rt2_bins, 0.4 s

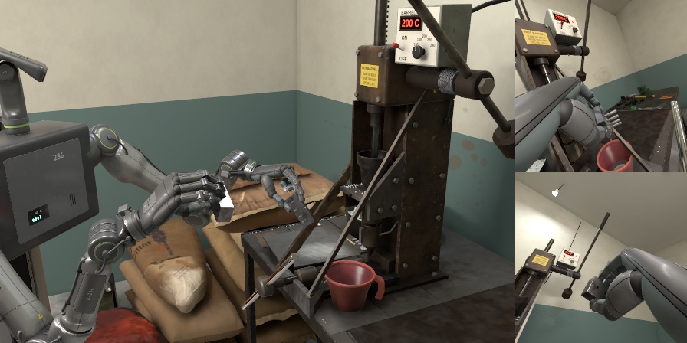R 681 -48 459, 71 68 -18, 31 -8 95, 33, tips 18 26 148, 24 78 149, 4 77 149, -15 76 144, -32 74 129. L 735 315 316, 66 -30 -69, -73 -5 -68, 19, tips 17 -31 148, 17 -81 149, 8 -53 75, -12 -51 66, -26 -50 61. Camera 1165 -909 817, -39 87 -30, 92 40 -3

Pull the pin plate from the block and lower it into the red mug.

0 128 128 128 128 128 128 214 128 128 128 128 128 128 128 128 128 128 128 128 128 128 128 180 159 91 143 156 169 248 128 128 128 128 128 128 128 128 128 128 128 128 128 128 128
